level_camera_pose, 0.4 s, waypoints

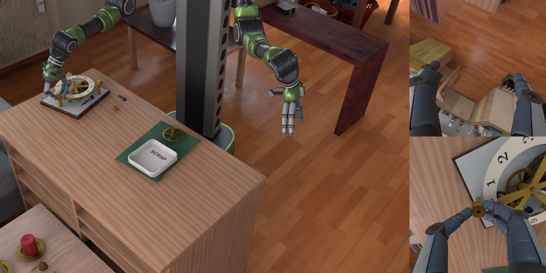R -562 1191 1557, 0 100 0, 70 0 71, 16, tips 0 -17 144, 12 17 146, -12 16 146. L 354 1016 1205, 15 88 -45, 48 33 81, 126, tips 0 75 145, 12 -74 147, -12 -74 147. Base. Camera 2073, 3 67 74, 100 -4 0
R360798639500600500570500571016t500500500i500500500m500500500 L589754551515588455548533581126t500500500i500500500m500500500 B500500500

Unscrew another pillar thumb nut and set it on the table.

R359797640500600500597500523025t500496500i500505500m500503500
